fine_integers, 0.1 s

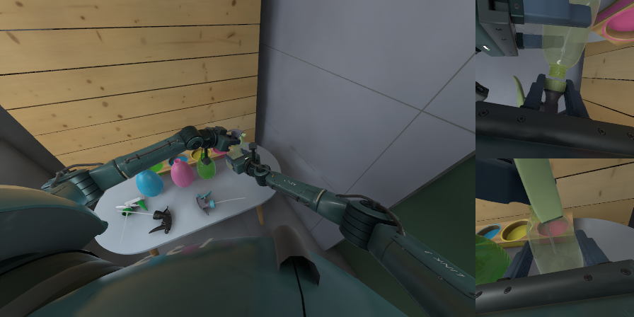R 598 168 76, 65 70 -30, 73 -69 -1, 68. L 598 167 159, 73 -46 -51, 53 85 -1, 31. Base. Camera 107 21 582, 67 18 -72, 26 -97 0
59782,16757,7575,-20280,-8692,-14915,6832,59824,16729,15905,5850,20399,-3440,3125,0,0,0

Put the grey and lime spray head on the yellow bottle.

59780,16751,7599,-20275,-8689,-14921,6336,59825,16730,15405,5849,20398,-3448,0,-21,-6,2
